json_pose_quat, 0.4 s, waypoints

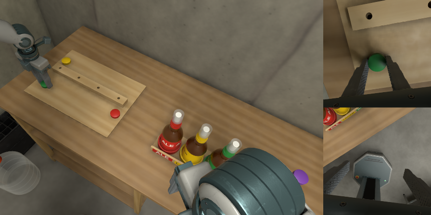R 442 -4 386, 0 0 -100, 0 -100 0, 128. L 153 756 22, 0 0 -100, 63 -78 0, 41. Base. Camera 334 -5 848, 28 48 -83, 92 -37 10
{"right": {"position": [0.442, -0.004, 0.386], "rotation": [0.001, 1.000, 0.000, -0.001], "gripper": 0.128}, "left": {"position": [0.153, 0.756, 0.022], "rotation": [0.001, 0.943, 0.334, -0.001], "gripper": 0.041}, "base": [0.000, 0.000, 0.000]}

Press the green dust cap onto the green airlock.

{"left": {"position": [0.153, 0.757, 0.034], "rotation": [0.001, 0.943, 0.334, -0.002], "gripper": 0.031}}
